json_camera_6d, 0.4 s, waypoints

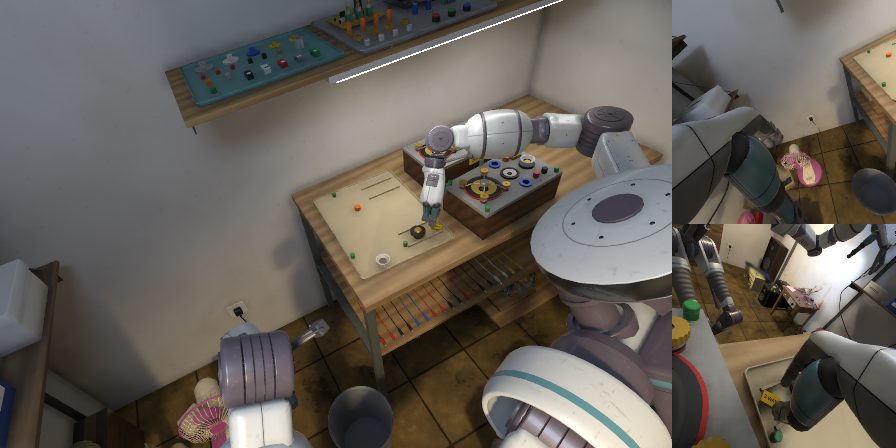R 320 -19 1239, 16 71 69, -43 68 -60, 13, tips 21 35 153, 23 82 154, 8 54 93. L -128 271 696, 16 71 69, 69 43 -59, 119, tips 21 14 152, 30 -130 154, 6 -130 154. Base. Camera 944, -16 -71 -69
{"right": {"position": [0.320, -0.019, 1.239], "rotation": [0.890, 0.201, -0.409, -0.428, 0.678, -0.598], "gripper": 0.013, "thumb": [0.021, 0.035, 0.153], "index": [0.023, 0.082, 0.154], "middle": [0.008, 0.054, 0.093]}, "left": {"position": [-0.128, 0.271, 0.696], "rotation": [0.711, -0.565, 0.418, 0.686, 0.425, -0.591], "gripper": 0.119, "thumb": [0.021, 0.014, 0.152], "index": [0.030, -0.130, 0.154], "middle": [0.006, -0.130, 0.154]}, "base": [0.000, 0.000, 0.000]}

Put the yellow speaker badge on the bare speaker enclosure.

{"right": {"position": [0.323, -0.001, 1.260], "rotation": [0.894, 0.196, -0.402, -0.419, 0.680, -0.601], "gripper": 0.013, "thumb": [0.021, 0.035, 0.153], "index": [0.023, 0.081, 0.154], "middle": [0.008, 0.054, 0.092]}, "left": {"position": [-0.127, 0.271, 0.695], "rotation": [0.711, -0.566, 0.418, 0.686, 0.425, -0.591], "gripper": 0.119, "thumb": [0.021, 0.014, 0.152], "index": [0.030, -0.130, 0.154], "middle": [0.006, -0.130, 0.154]}, "base": [0.000, 0.000, 0.000]}
